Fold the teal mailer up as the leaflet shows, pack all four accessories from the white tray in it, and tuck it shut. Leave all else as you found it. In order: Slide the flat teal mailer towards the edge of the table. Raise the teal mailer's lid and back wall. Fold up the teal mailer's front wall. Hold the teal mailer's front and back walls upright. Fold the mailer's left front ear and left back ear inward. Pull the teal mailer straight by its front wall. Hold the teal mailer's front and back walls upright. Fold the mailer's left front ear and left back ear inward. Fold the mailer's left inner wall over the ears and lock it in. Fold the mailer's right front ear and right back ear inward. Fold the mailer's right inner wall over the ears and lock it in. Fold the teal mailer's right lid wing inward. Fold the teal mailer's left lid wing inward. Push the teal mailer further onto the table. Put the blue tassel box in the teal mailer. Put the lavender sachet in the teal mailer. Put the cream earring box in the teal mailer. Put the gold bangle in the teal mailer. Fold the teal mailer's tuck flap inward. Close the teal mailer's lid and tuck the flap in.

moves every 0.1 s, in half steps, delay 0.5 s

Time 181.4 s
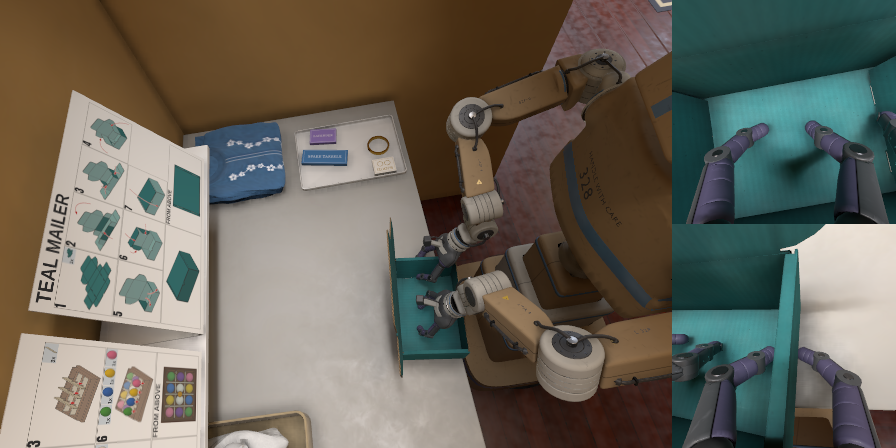C562 R532780353442579481494519598022t500484644i500522646e560695411 L531780320459591505514501599042t500533647i500474647e577684276

R492522506506506514500t500507498i500499500 Lt500500501
R493524507507506518500t500506499i500501501 Lt500499501
R494526506506506520500t500505499 Li500503502
R494526506504506518500i500502501
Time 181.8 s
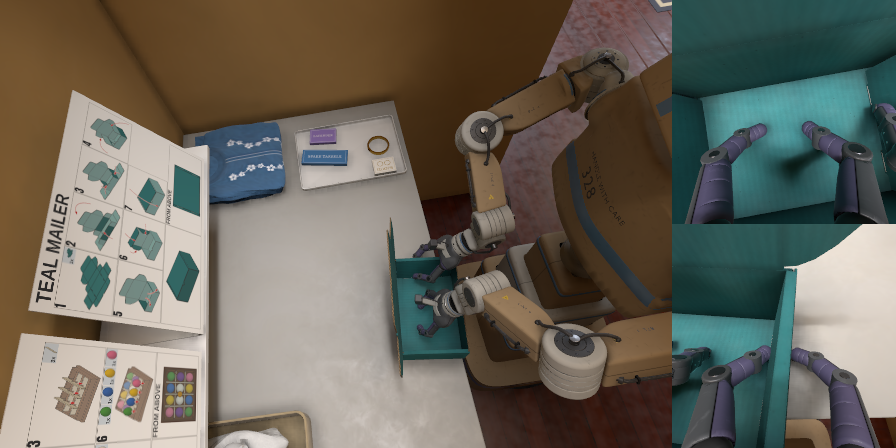C562 R530779354432573491493506600021t500478646i500515644e563697402 L531781321461592506514499599040t500529646i500472646e577685276

Rt500505499 Li500504502
Ri500502500 Lt500498500
Rt500504499i500502500 L508528497497502494500
hold
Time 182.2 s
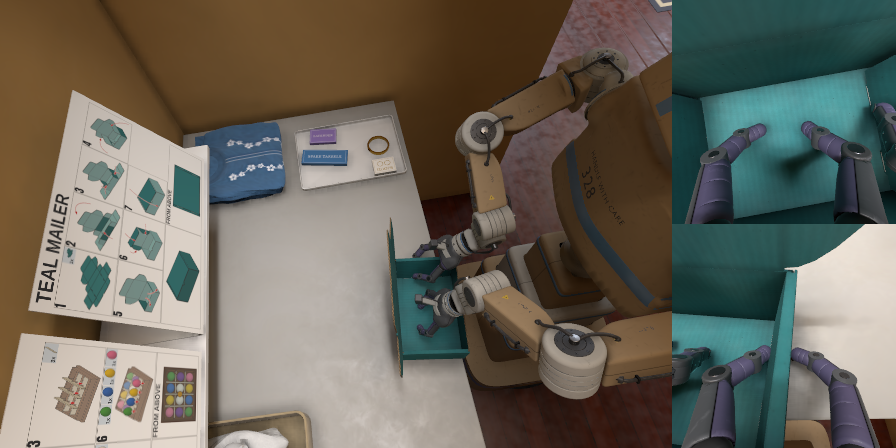C562 R530779354431571491492505600022t500478646i500516645e563697402 L531781321461592506514499599040t500528646i500472646e577685276

Lt500497500i500504501
hold
hold
R499500499500500500500 L499500499500500500500t500496500i500505501
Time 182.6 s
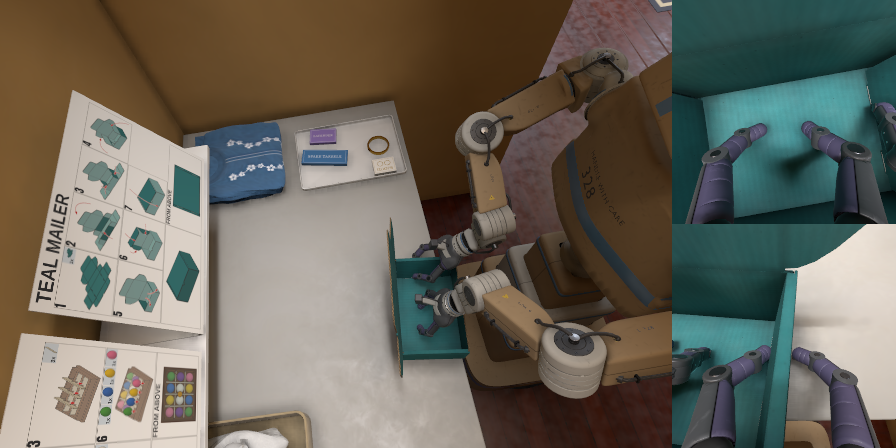C562 R530779354431571490492506600023t500478646i500517645e563697402 L531781321461592506513499599040t500529647i500472646e577685277

hold
hold
Ri500498500 Lt500501500
Li500500501
Li500499501
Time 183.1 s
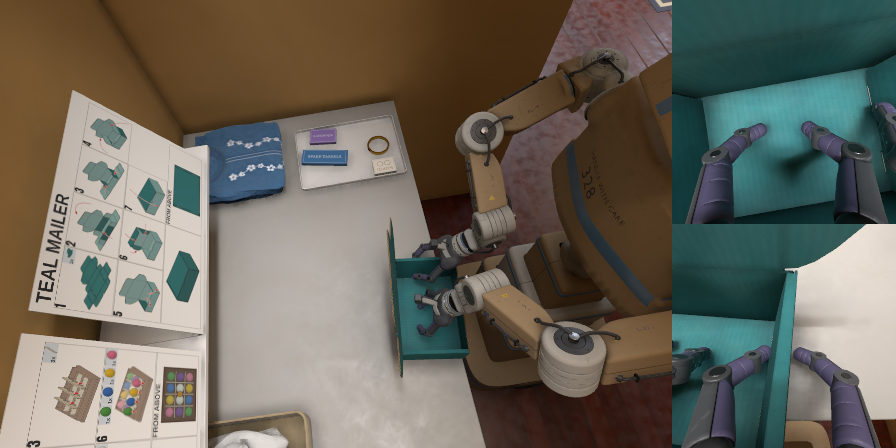C562 R530779354431571490492506600025t500478646i500519645e563697402 L531781321461592505513500599040t500529646i500472646e577685277

Lt500501500
R503504503 L507504501i500498500
R500514508 L510514501i500497500
R499524513 L514522500i500497500
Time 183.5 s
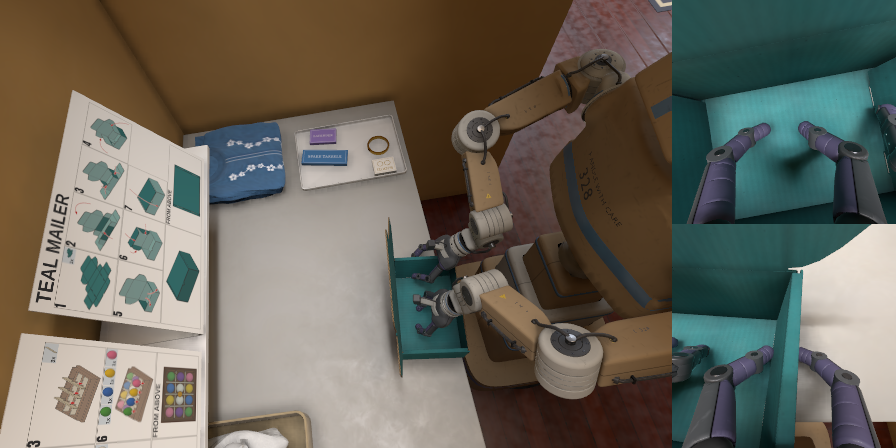C562 R529779354433573490492506599023t500480646i500520646e563696403 L530781320461592505513500599032t500525646i500476647e577684277

R499524513t500502500i500499500 L516524499
Li500497501
hold
Lt500502501i500496502
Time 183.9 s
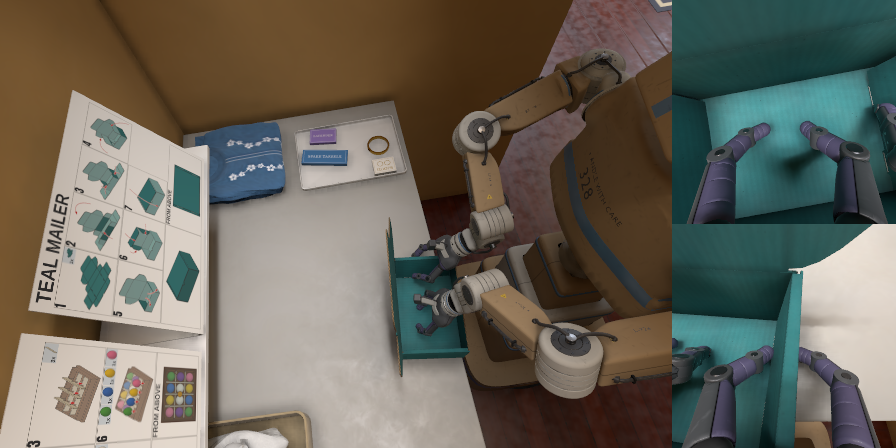C562 R530779354432573490492506599023t500480646i500519646e563696402 L530781321461592505513500599034t500527646i500476647e577684277

Rt500505498i500498499
R496512510t500509497i500492497
R494504511t500514495i500485494 Li500495502
R494496511t500517494i500482493 Lt500503501
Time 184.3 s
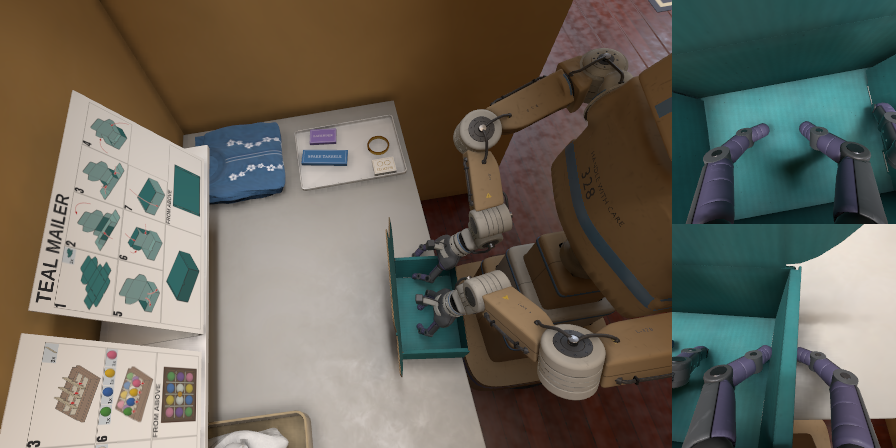C562 R530779354434575491493506600023t500479646i500518646e562696403 L531781321459591506513499599034t500526646i500475646e577685276

R494490511
R494490508i500485494 Li500494503
Rt500513496i500489496
Rt500509497i500494498 Li500493503
Rt500506498i500497499
R496494504501500501500t500504499i500499500 Lt500504502
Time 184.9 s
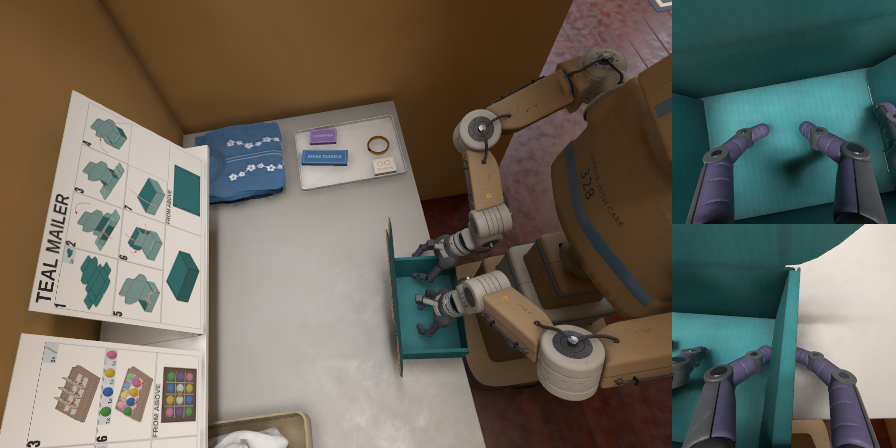C562 R530779355434574491493506600019t500480646i500515645e562696403 L531781321459591506513499599034t500526646i500475645e577685276

R487492501507506493500t500501500i500499500 Li500492504
R477490497513512484500t500499500i500501500
R469492497510510476500t500497500i500503500 Li500492504
R467496499503504475500t500496500i500504500 Li500491503
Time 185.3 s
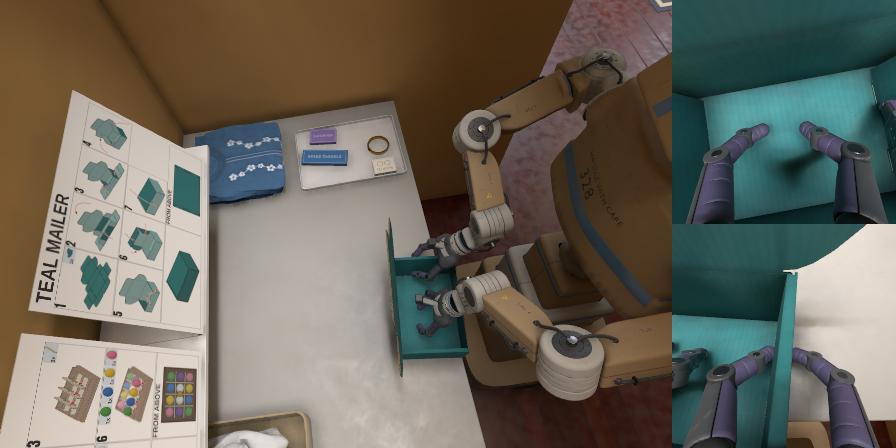C562 R529778355432573491492506600015t500482646i500514645e562696403 L531781321459591506513499599034t500526645i500475646e577685276

R477496500499500484500 Lt500505501
R492496500 Li500490503
Ri500503501 Li500490503
Ri500503501 Lt500506502i500489503
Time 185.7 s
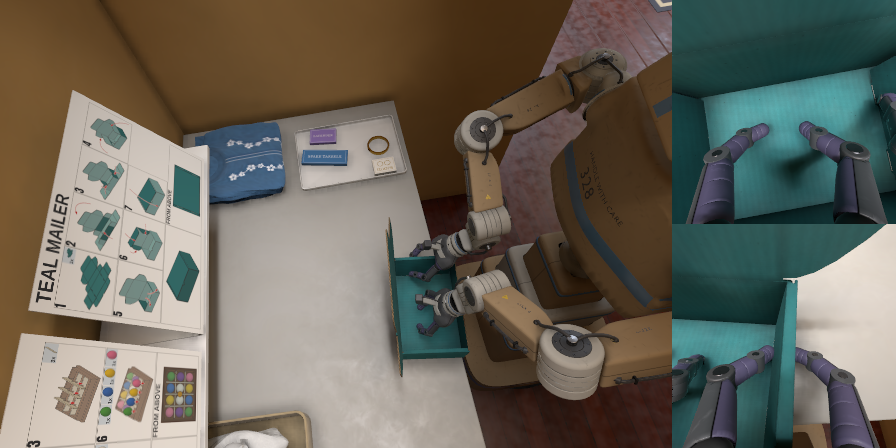C562 R528778355434575495495503600017t500481646i500515645e563695401 L531781321459591506513499599034t500526646i500475646e577685276

Ri500503501
Ri500502501
Li500488503
R501498501
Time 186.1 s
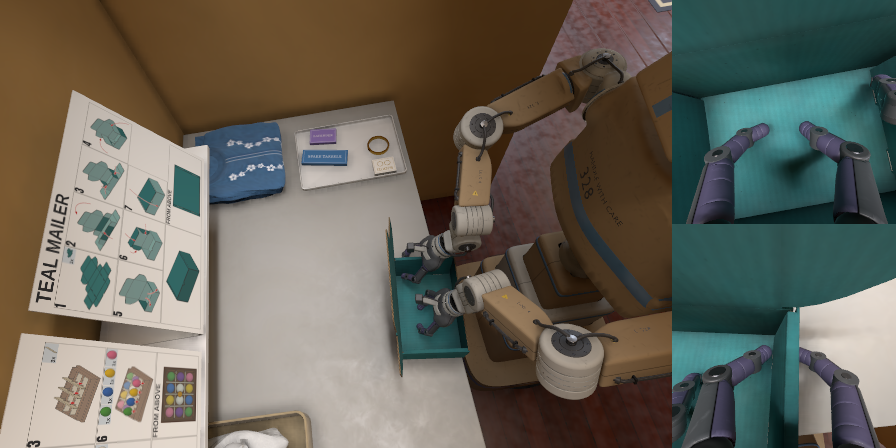C562 R522778355445584499499500600025t500477646i500518645e563693402 L531781321459591506513500599034t500526646i500475646e577685276

Ri500501500 Lt500507501
Li500487503
hold
Lt500507502
R504500501501500499500t500506500i500495500 Lt500508502i500486503
R506504500501500496500
R506506500t500506500i500495500
R504504504500500497500t500500499i500495500 Li500485503
R503502506t500500499i500495500 Li500485504
R501502507i500495500
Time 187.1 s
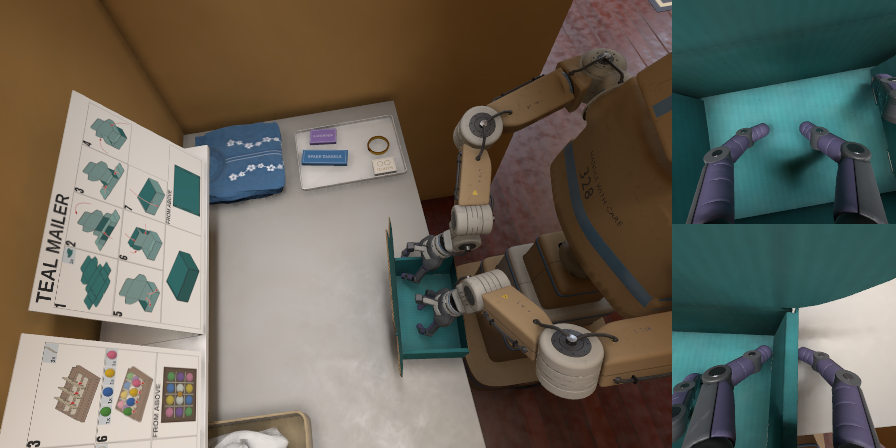C562 R522777355445584499498500600029t500477646i500523647e562693402 L531781321459591505513500599035t500526645i500475646e577685276

Rt500501500i500495500 Lt500509503i500484504
R501498504i500495500
Ri500498500
Rt500513495i500485493 Lt500510502i500483503
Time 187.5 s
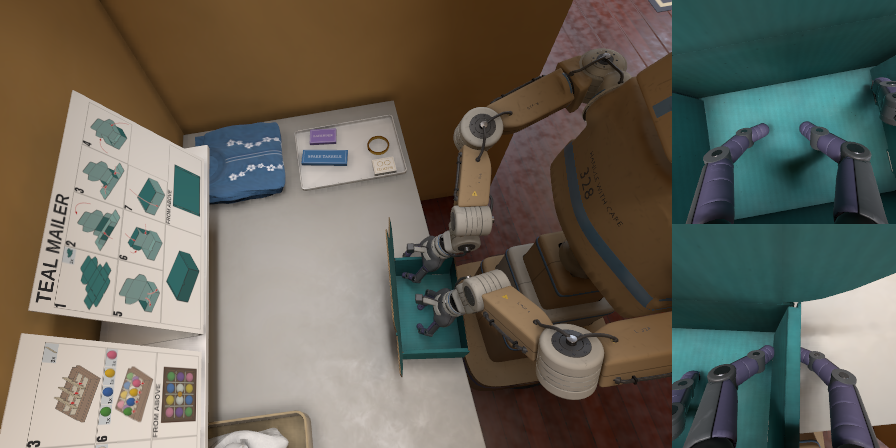C562 R523779355447585499498500600020t500481647i500517647e562693402 L531781321459591506513500599035t500526646i500475646e577685276

Rt500525489i500471483
Rt500532483i500462473
Ri500463474
Rt500522489i500465475 Lt500511502i500482504
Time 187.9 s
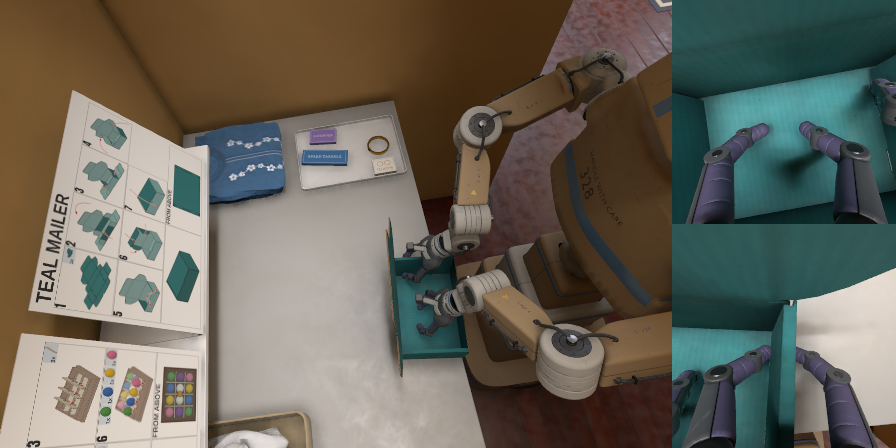C562 R523779356447585499498500600018t500478647i500512647e562693402 L531781321459591506513500599035t500526646i500475646e577685276

hold
Rt500517493i500471483e500514506
Rt500512495i500478488e500536517
Rt500508497i500482491e504556521 Li500482503
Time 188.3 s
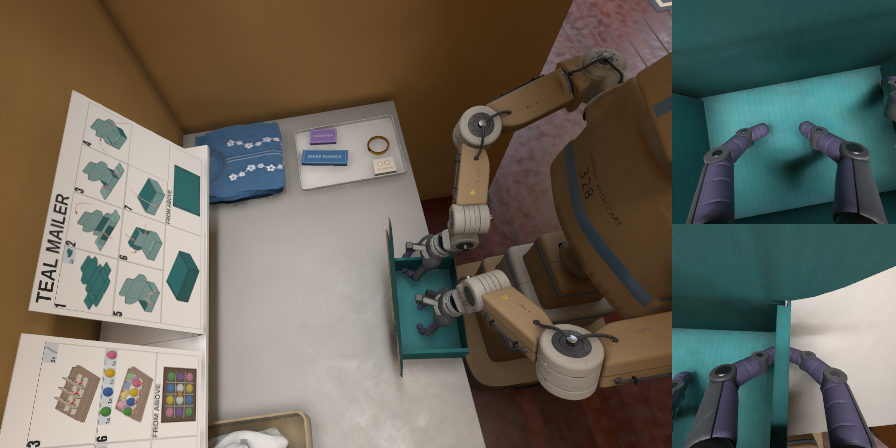C562 R523779356448585500499500600002t500488643i500507644e562693403 L531781321459591506513499599035t500526646i500475646e577685276

Rt500506498i500484493e507560521
Rt500505498i500487494e511558517 Li500481503
Rt500504498i500488494e517560514
Rt500503498i500489495e520560511 Lt500509501
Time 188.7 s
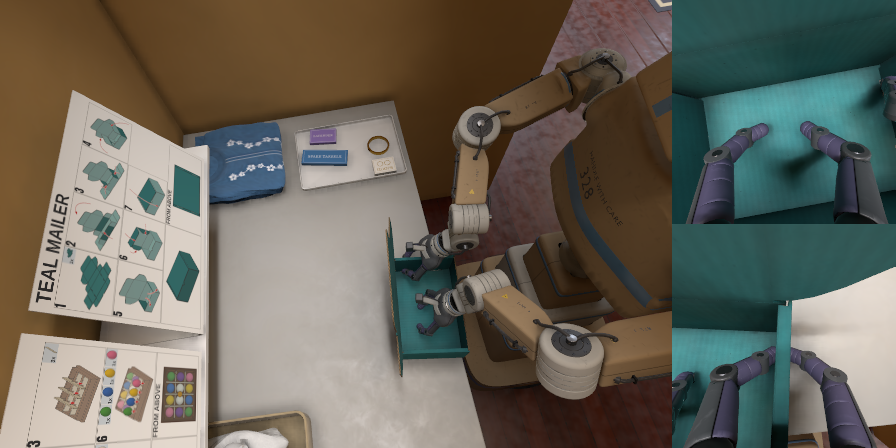C562 R523779356448585500499500600003t500488644i500507645e562694403 L531781321459591506513500599036t500527646i500474647e577685276

Rt500502499i500490496e523558509
Ri500491496e525556506 Lt500508501
Re530556504
Rt500502499e533554504 Lt500505502
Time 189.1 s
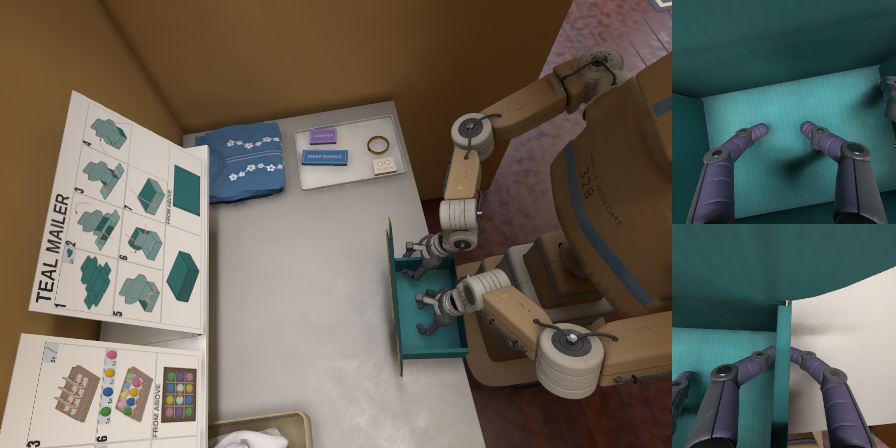C562 R523779356448585499498500600005t500487645i500508646e564706407 L531781321460591506513500599037t500527646i500474647e577685276

Re533550504
R503498497508498508500i500492496e525534497 Lt500504502
R504498496520498517500 Lt500504501
R506500494521498524500 Lt500504501
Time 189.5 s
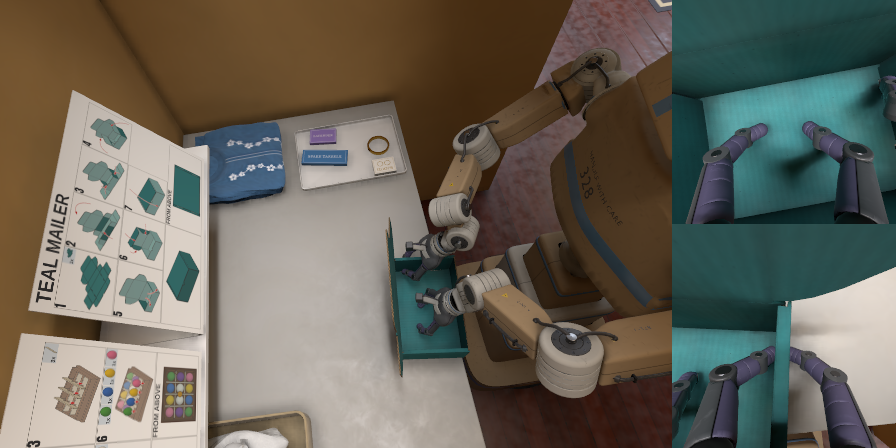C562 R523779356448585499498500600006t500486645i500508646e568718409 L531781321459591505514500599040t500530646i500473647e577685277

R507504496513498527500 Lt500503501
R506508497504498524500t500502500 Li500483503
R507510499501498521500
R508514500501496516500t500501500i500492497 Lt500502501i500484503
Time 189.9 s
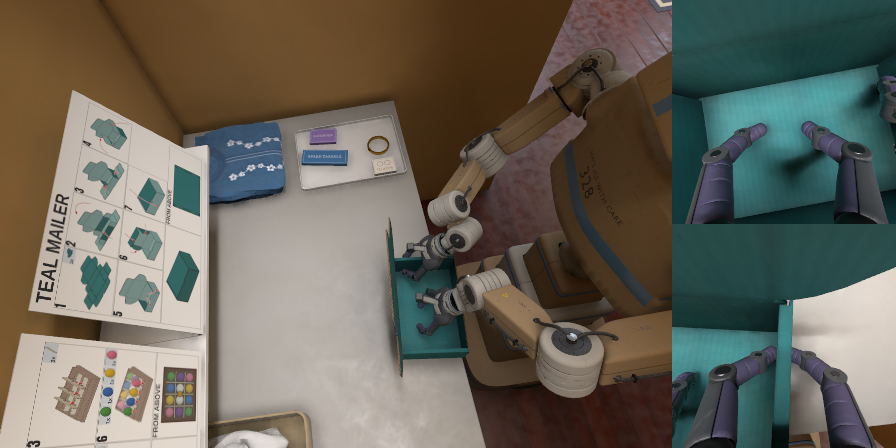C562 R523779356445584502498496600006t500486645i500508645e575728409 L531781322460591506514500599040t500529646i500472647e577685277

Rt500502499
hold
R506512503499498513500 Lt500501501
Li500485503
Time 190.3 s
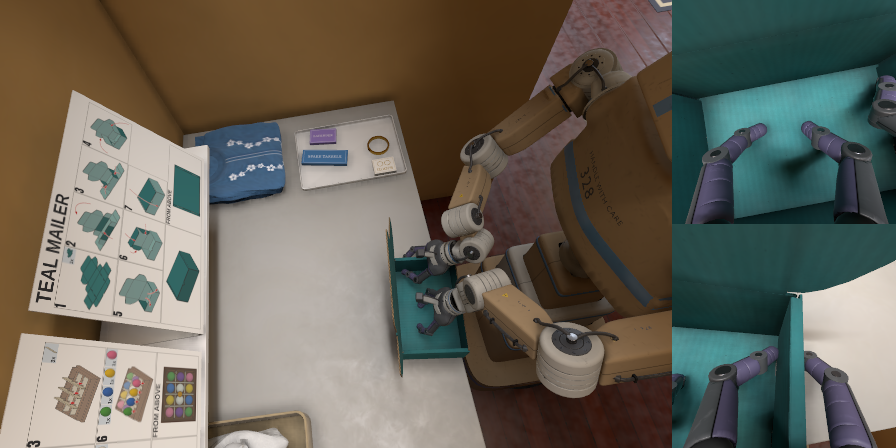C562 R523779356433574509499487599006t500486645i500509645e575727408 L531781322459591506514500599040t500528646i500472647e577685277

hold
Lt500501500
R501502504t500506497i500481491 L510518493
R503498503t500513494i500472485 L510510493
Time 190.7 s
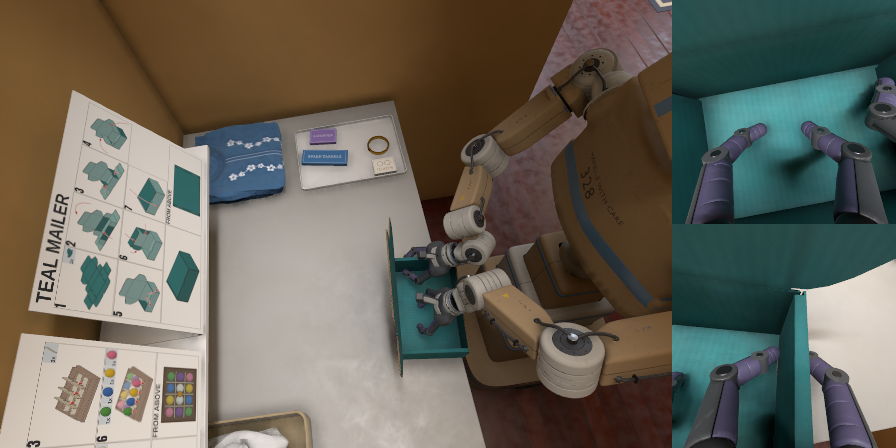C562 R523780355432573509499486599006t500487644i500510646e575727408 L531781322459591506514500599039t500528646i500472647e577685277

Rt500514493i500470482 L510502493t500499500i500485503
R503498503t500515493i500470482 L508494494
R503498508 L507492501
R501496516496492510500i500470483 L504494513501498499500t500499500i500493501
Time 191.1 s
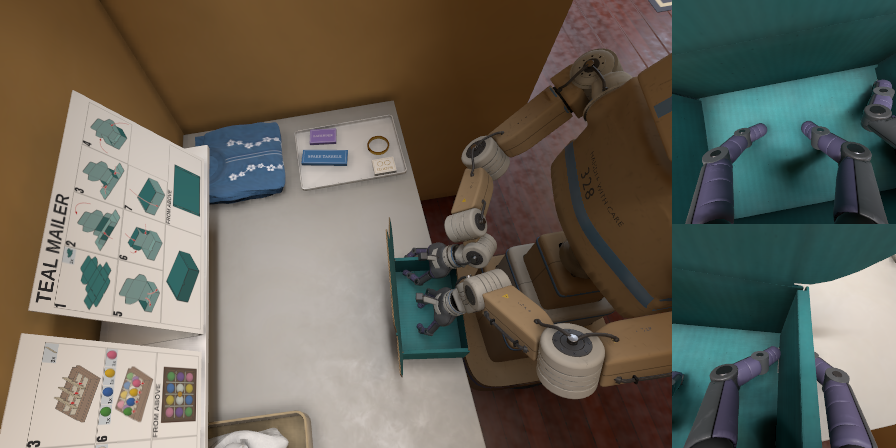C562 R524780355432572511500485599007t500488644i500511646e575727407 L531781322459591506514499599039t500528646i500472647e577685277

R499496527496490507500i500471483 L503494525500496500500i500501500
R497498537496490504500 L503494534500494500500i500511498
R497498542497490503500 L504496541500492500500i500513498
R499498541500492503500 L504498541500492500500i500511498
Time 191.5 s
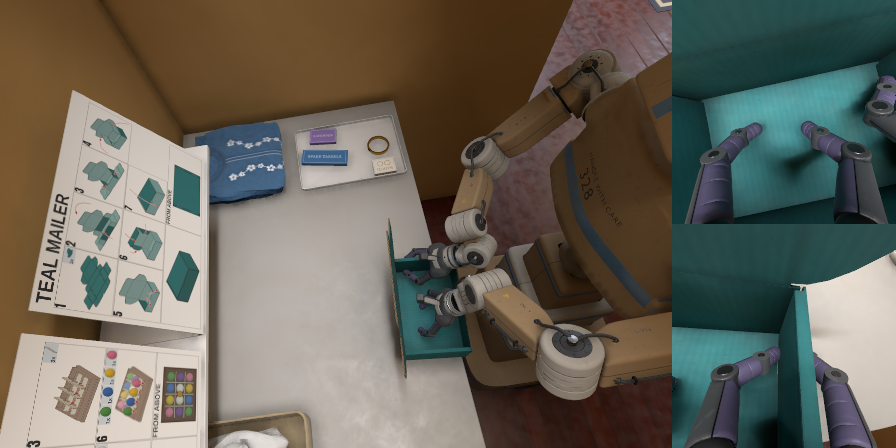C562 R524780355431571511500485599003t500489643i500509646e575727407 L532780321461592505514500599048t500528646i500463649e577684276

R499498541500492503500 L503496542500494500500
R499498541499492501500 L503496540500494500500
R499498535499492501500 L503496534500494500500
R497498528 L503496525500494500500
